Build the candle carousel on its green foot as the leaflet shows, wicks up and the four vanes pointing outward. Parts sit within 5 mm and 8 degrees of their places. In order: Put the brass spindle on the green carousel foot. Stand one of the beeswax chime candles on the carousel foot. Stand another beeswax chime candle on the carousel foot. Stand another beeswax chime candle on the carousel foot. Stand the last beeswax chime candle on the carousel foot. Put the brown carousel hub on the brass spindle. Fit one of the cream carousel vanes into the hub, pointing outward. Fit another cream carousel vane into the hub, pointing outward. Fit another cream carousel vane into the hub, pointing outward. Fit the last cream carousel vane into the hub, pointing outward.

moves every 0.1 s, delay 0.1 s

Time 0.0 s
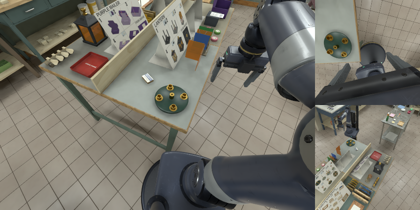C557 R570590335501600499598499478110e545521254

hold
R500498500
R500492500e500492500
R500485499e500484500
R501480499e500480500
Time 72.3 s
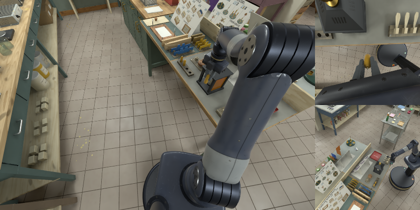C557 R573630379500600500562500421019e558536301

B473476497
B482484498
B492493499
B499494497
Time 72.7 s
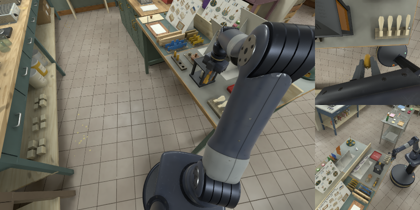C557 R573630380500600500562500421019e556536304

B502485490
B502472482
B502461476
B502452470
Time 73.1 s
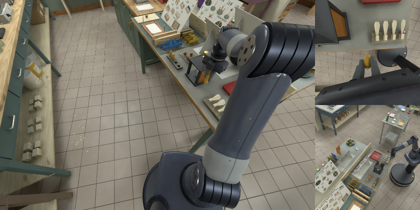C557 R574630379500600500562500421019e560536302

B502445465
B502440462
B502437460
B502438460
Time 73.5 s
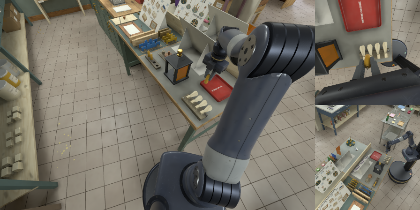C557 R573630379500600500562500421019e561536302

B502439461
B502443464
B502451469
B502460474
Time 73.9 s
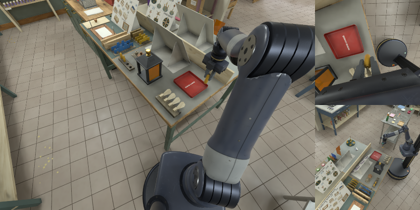C557 R573630379499600500562500421019e559536302

B501470481
B501481488
hold
B504497500
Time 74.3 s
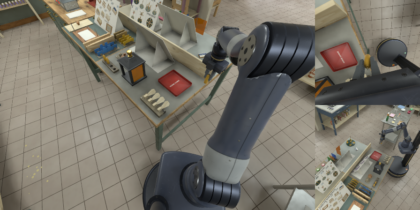C557 R573630379499600500562500421019e556536303

B510494501
B517489500
B524485500
B531481500
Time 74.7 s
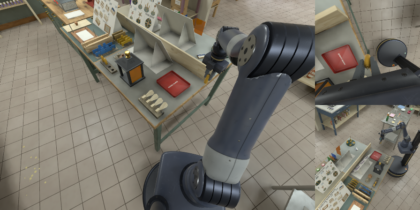C557 R573630379500600500562500421019e558536305

B537478500
B541475500
B546472500
B550469500
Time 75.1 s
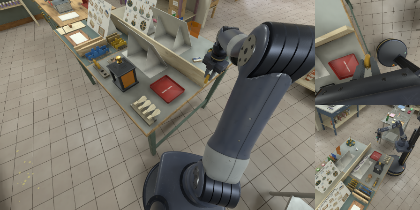C557 R573630379500600500562500421019e558536305

B554466501
B556465501
B557464500
B558464500
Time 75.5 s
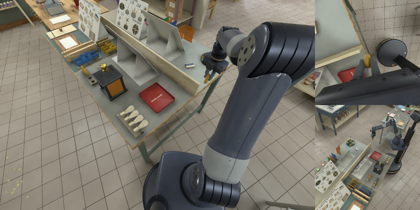C557 R573630379500600500562500421019e559536306

B559464500
B560463500
B558463500
B555465500
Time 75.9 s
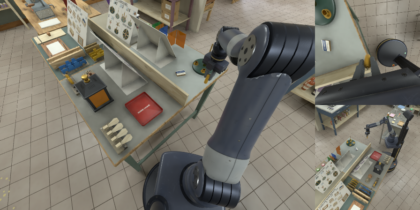C558 R573630379500600500562500421019e559536305

B553467500
B548471500
B544473500
B539475500
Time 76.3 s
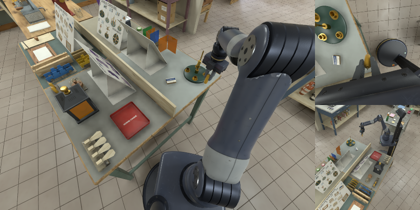C557 R573630379500600500562500421019e558536305

B533479500
B528483500
B522487500
B514491500
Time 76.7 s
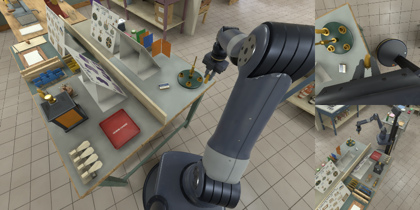C558 R573630379500600500562500421019e557536303

B507495500
hold
hold
hold
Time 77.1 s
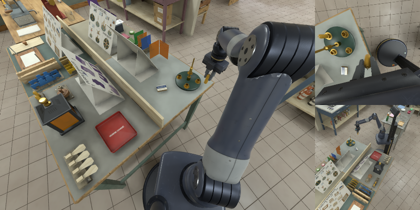C557 R573630379500600500562500421019e556536303

hold
hold
hold
R501499508
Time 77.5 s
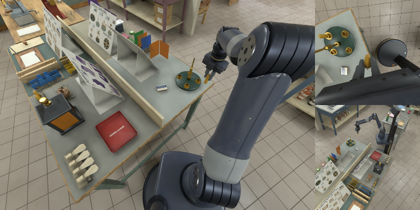C557 R573630379500600500562500421019e556536303

R503500519
R505511530
R506522538
R506528541
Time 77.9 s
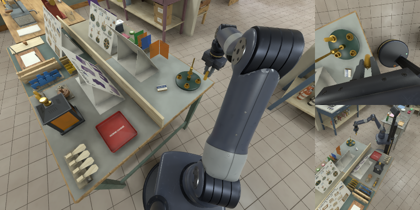C557 R575635392500600499562500421019e558545314

R506530541
R506532539
R505532536
R504531529
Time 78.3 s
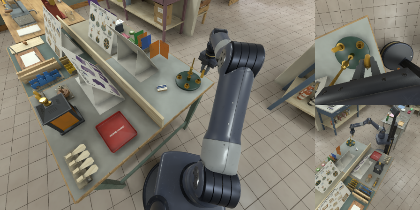C557 R577649409500600499562499421019e561564330

R503529522
R502522512
R501516505
R501507501
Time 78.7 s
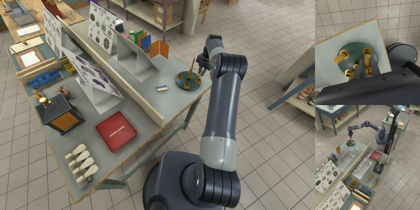C557 R578660415500600500562500421019e562575336

R501501500
hold
hold
R500502498
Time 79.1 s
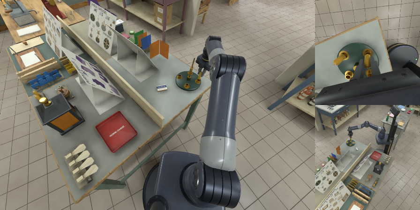C557 R578661416500600500562500421019e562576336

R500504498
R500504499
R500505499
R500506499
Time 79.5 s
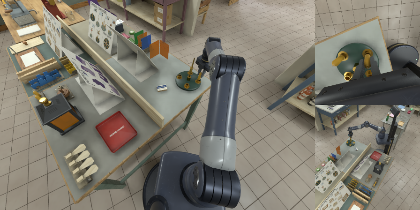C557 R578663416500600500562500421019e562577336

R500507499
R500504499
hold
hold
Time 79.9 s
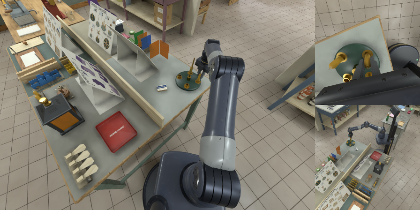C557 R578665416500600500562500421019e562578337

R500502499
R501506499
R501507499
R500505499
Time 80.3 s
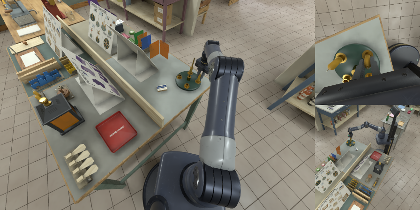C557 R578667416500600500562500421019e562579337

R500503499
hold
hold
R500500499500500500521
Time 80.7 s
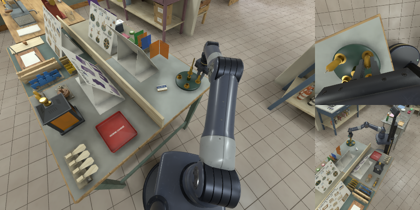C557 R578668416500600500562500421019e562579338

hold
hold
hold
hold
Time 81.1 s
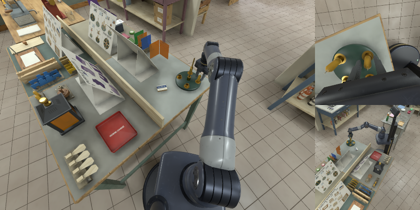C557 R578668416500600500562500421040e562579338

hold
R501492499
R501481499
R500471498
R500464498
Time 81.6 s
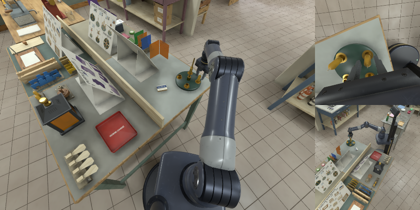C557 R578663416500600500562500421040e562576336

R500461495500497500500
R499462488500491500500
R497464478500484500500
R496461469500476500500
